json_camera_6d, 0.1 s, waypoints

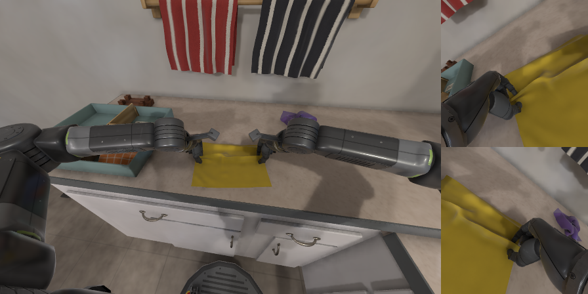R 149 41 557, -14 72 68, 0 -69 72, 7, tips 16 31 123, 16 63 124, 7 43 72, -10 40 64, -21 39 58. L -77 40 560, 15 72 68, -1 68 -73, 8, tips 16 -31 123, 16 -64 124, 6 -43 72, -10 -40 64, -21 -39 58. Base. Head 8 42. Camera 430, 0 -72 -69
{"right": {"position": [0.149, 0.041, 0.557], "rotation": [-0.991, -0.100, -0.092, 0.003, -0.690, 0.724], "gripper": 0.007, "thumb": [0.016, 0.031, 0.123], "index": [0.016, 0.063, 0.124], "middle": [0.007, 0.043, 0.072], "ring": [-0.010, 0.040, 0.064], "little": [-0.021, 0.039, 0.058]}, "left": {"position": [-0.077, 0.040, 0.560], "rotation": [0.989, -0.098, -0.109, -0.013, 0.684, -0.729], "gripper": 0.008, "thumb": [0.016, -0.031, 0.123], "index": [0.016, -0.064, 0.124], "middle": [0.006, -0.043, 0.072], "ring": [-0.010, -0.040, 0.064], "little": [-0.021, -0.039, 0.058]}, "base": [0.000, 0.000, 0.000], "head": [0.139, 0.732]}

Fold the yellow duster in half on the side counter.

{"right": {"position": [0.148, 0.043, 0.559], "rotation": [-0.991, -0.094, -0.094, -0.005, -0.681, 0.733], "gripper": 0.000, "thumb": [0.017, 0.047, 0.118], "index": [0.018, 0.048, 0.119], "middle": [0.007, 0.043, 0.069], "ring": [-0.010, 0.040, 0.061], "little": [-0.020, 0.039, 0.056]}, "left": {"position": [-0.078, 0.042, 0.562], "rotation": [0.989, -0.098, -0.111, -0.012, 0.693, -0.721], "gripper": 0.000, "thumb": [0.017, -0.047, 0.118], "index": [0.018, -0.050, 0.120], "middle": [0.006, -0.043, 0.069], "ring": [-0.010, -0.040, 0.061], "little": [-0.020, -0.040, 0.055]}, "base": [0.000, -0.001, -0.001], "head": [0.146, 0.730]}
